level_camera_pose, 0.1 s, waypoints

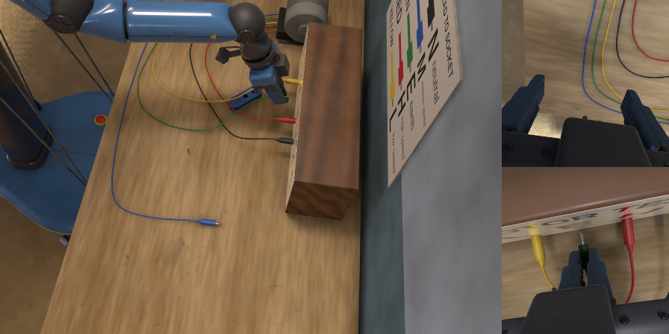R 112 904 674, 38 93 -4, -12 0 -99, 10. L -68 835 985, 0 100 0, -11 0 -99, 94. Camera 966, 5 88 48, 100 -5 0
R528726418538593496488500401010 L483709496500600500489500401094

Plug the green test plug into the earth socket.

R531726418537593496488501401000
